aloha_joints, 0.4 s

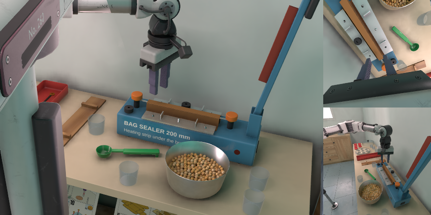R joints -13 96 91 90 -95 -88 47, 724 -296 148, 4 -1 -100, -84 55 -3, 35. Torso joints 613. Base. Camera -300 -310 710, 85 0 -52, 4 -100 7
[-0.230, 1.684, 1.590, 1.563, -1.650, -1.536, 0.818, 0.31, 0.613, 0.000, 0.000, 0.000]

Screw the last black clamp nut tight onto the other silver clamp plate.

[-0.313, 1.715, 1.599, 1.632, -1.698, -1.522, 0.061, 0.31, 0.613, 0.000, 0.000, 0.000]
